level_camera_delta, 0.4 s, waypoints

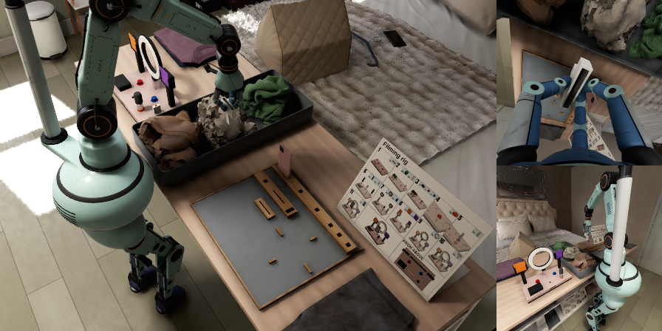R -65 1009 1193, 1 100 0, 91 -1 40, 8, tips 0 -21 147, 6 4 144, -5 5 146. Base. Camera 2098, 0 74 67, 100 1 0

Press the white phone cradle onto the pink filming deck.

R418498569500496501502t500523489i480486484m521483481 B500500500
